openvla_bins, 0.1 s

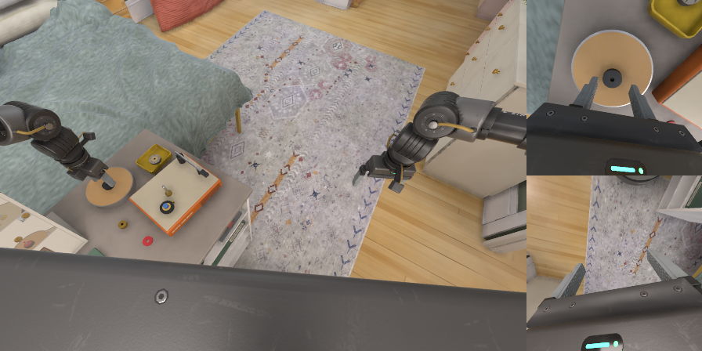R 351 26 710, -1 50 87, -100 -8 3, 110. L -548 17 772, -2 51 86, 96 26 -13, 56. Base. Camera 754, 2 -51 -86

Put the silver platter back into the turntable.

128 128 128 128 128 128 255 127 128 130 128 128 128 129 128 128 128
